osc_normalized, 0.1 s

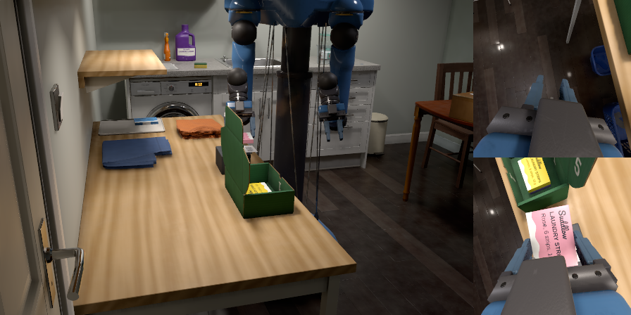R 544 -131 143, 50 17 -85, 28 -96 -2, 83. L 454 209 133, 54 20 -82, 14 -98 -14, 35. Base. Camera 2074 179 626, -92 -19 -34, -21 98 1

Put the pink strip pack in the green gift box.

[0.123, 0.107, 0.008, -0.008, -0.004, 0.062, -0.74, 0.000, 0.000, 0.000, 0.000, 0.000, 0.000, 0.25, 0.000, 0.000, 0.000]
